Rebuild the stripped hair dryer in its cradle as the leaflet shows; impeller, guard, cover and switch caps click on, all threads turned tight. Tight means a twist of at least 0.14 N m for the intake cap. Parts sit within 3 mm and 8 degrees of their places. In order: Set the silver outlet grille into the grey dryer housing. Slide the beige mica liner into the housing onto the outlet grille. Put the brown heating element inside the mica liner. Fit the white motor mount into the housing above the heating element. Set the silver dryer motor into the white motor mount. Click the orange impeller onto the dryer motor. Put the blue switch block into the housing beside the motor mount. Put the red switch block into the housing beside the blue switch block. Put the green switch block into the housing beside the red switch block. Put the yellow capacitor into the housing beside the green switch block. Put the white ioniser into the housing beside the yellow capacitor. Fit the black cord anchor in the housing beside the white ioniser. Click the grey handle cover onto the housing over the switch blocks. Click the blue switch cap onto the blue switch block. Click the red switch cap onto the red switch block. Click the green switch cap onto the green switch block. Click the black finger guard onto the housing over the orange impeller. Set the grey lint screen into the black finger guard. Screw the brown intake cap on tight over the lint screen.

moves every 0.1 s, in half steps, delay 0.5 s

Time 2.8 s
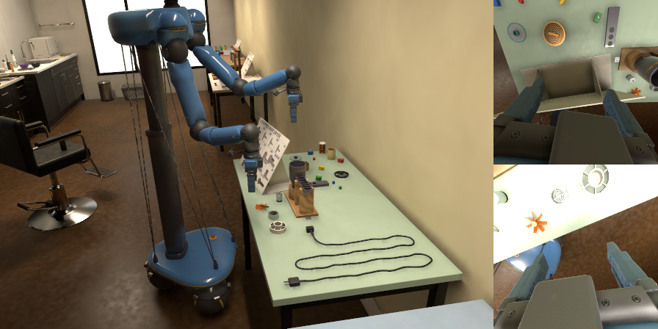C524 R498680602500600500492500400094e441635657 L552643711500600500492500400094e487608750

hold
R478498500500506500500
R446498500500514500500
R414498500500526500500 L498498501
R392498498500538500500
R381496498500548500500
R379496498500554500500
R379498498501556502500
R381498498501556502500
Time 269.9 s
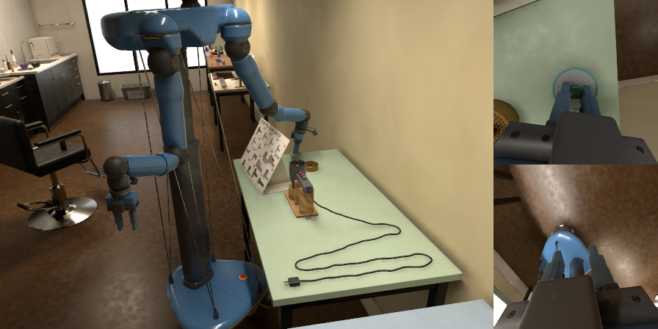C524 R388678528500600500400500503040e423639597 L562713772480598504521500598019e521626717

L526400453499570503500
L530414439501572502500
L530430426500572500500
L526448415498572501500
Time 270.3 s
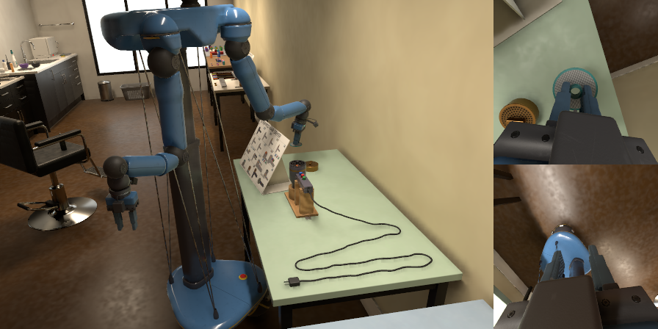C524 R388678528500600500400500503040e423639597 L564692770483598511550499586019e515631709

L521462408499574503500
L514472406501574502500
L510480406500574500500
L507486404498574501500
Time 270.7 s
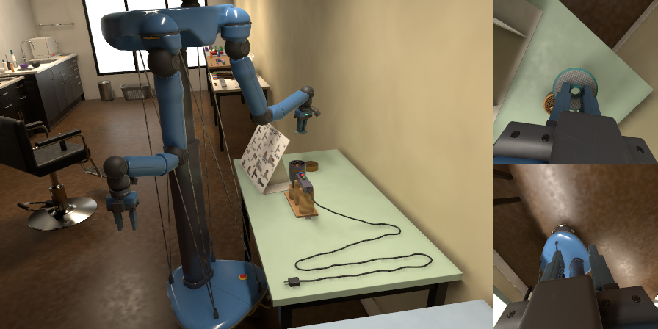C524 R388678528500600500400500503040e423639597 L570673757491598519588499548019e512634700

L503490404498574501500
L497492406500574500500
L494494403500574500500
L490496402498572501500
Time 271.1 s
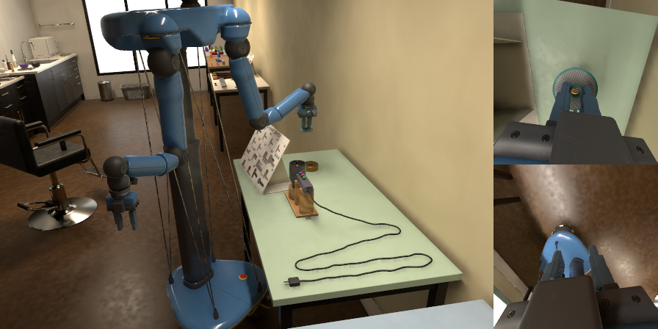C524 R388678528500600500400500503040e423639597 L573666739500598522600499501019e508637694

L487498401498574501500
L483498400498574501500
L480498397500574500500
L475500395500574500500
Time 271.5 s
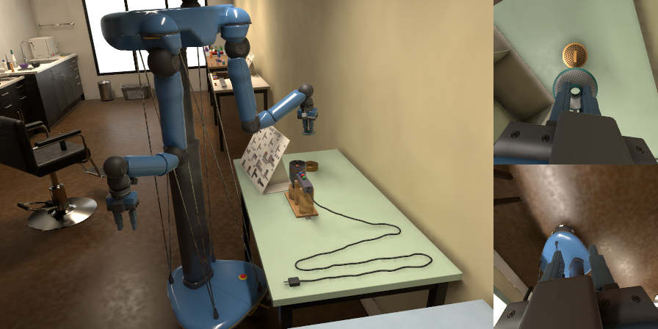C524 R388678528500600500400500503040e423639597 L574664715513597518581500441019e496639685

L469502392499574503500
L462504388499572503500
L457508386499570503500
L453512387498566501500
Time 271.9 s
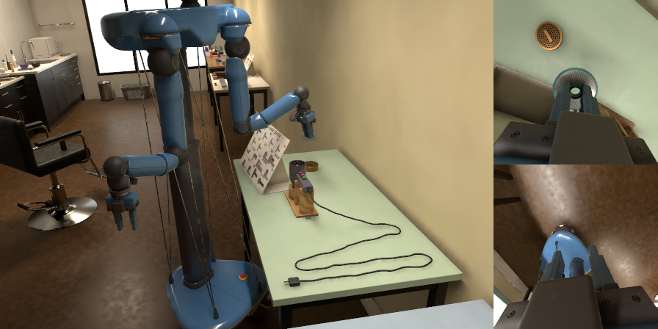C524 R388678528500600500400500503040e423639597 L570663693520598509537500407019e486639683

L448516391498558501500
L451520405499546503500
L457520424497536503500
L475512458496520501500
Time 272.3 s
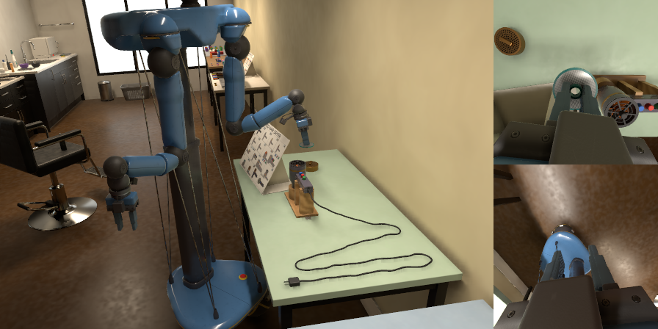C524 R388678528500600500400500503040e423639597 L562664669521598498483501401019e478639685

L491504486498506501500
hold
hold
L500508500
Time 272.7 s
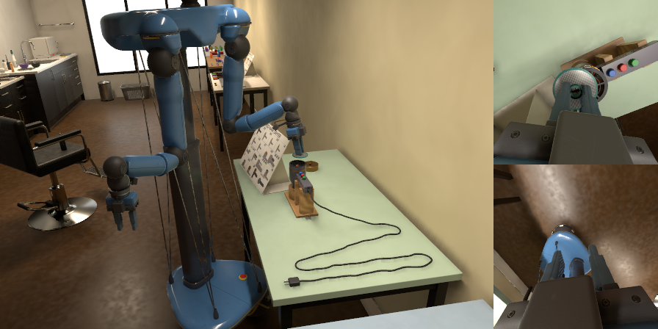C524 R388678528500600500400500503040e423639597 L551667648518598490449501414019e475638689

L500516500
L500518500
L500516500
L498518501
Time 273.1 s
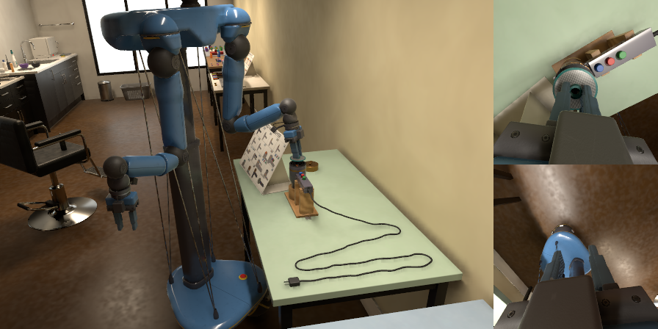C524 R388678528500600500400500503040e423639597 L550668646517598489447500415019e475638690

L498518501
L500512500
hold
L500502500
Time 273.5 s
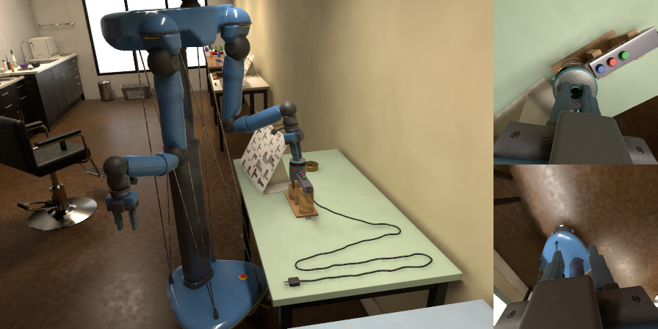C524 R388678528500600500400500503040e423639597 L550672646517598489447500415019e474638691

hold
L500502500500500500513
hold
hold
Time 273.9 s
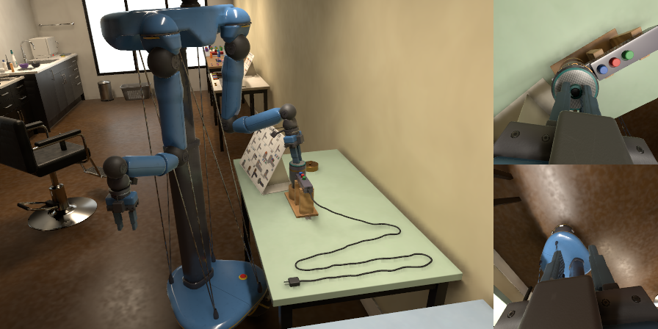C524 R388678528500600500400500503040e423639597 L550674646517598489447500415019e473638691

hold
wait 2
L504478499
L514462493500498500540
L545472478501494504540
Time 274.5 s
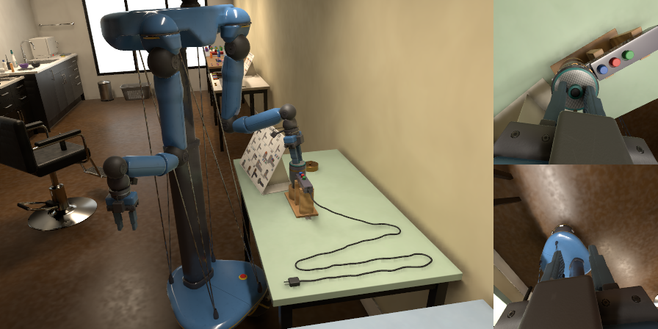C524 R388678528500600500400500503040e423640597 L550674646517598489447500415032e473638691

L579492467505490509540
L604512471510486516540
L610526481512484521540
L598528490509488520539
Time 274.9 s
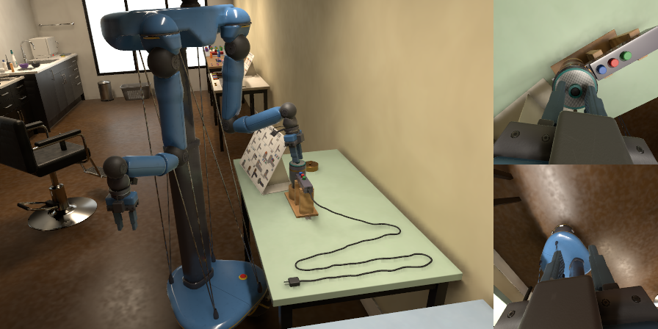C524 R388678528500600500400500503040e423640597 L551671646518598489447500415032e474638691

L575522496507492514500
L538512500504496507500
L509502501
hold
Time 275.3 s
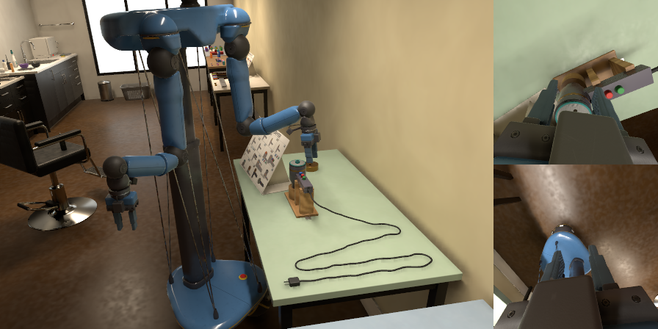C524 R388679528500600500400500503040e423639597 L572672640507600497456500410070e500638676

hold
hold
hold
L502502499
